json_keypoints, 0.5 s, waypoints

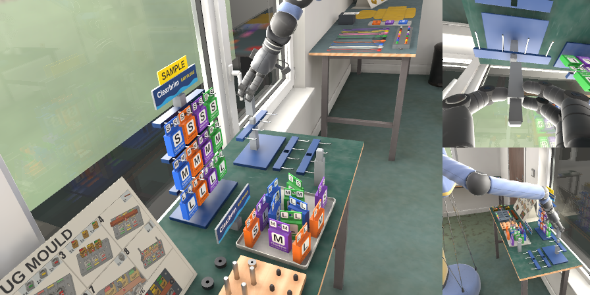R 972 -432 230, 48 13 -87, -22 98 3, 21, tips 0 -24 158, 15 20 160, -15 20 160. Base. Camera 324 494 692, 57 -65 -50, -80 -59 -13
{"arm": {"points": [914.2, -448.4, 334.1, 976.4, -452.3, 229.5, 967.6, -412.5, 230.8], "thumb": [0.0, -23.6, 157.9], "index": [15.2, 19.9, 159.9], "middle": [-15.2, 19.7, 159.9]}, "base": [0.0, 0.0, 0.000]}

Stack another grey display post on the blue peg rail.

{"arm": {"points": [916.0, -451.0, 329.8, 977.2, -448.3, 225.8, 971.7, -423.0, 226.5], "thumb": [0.0, -16.2, 154.6], "index": [15.2, 13.3, 157.4], "middle": [-15.2, 13.2, 157.4]}, "base": [0.0, -0.1, 0.000]}
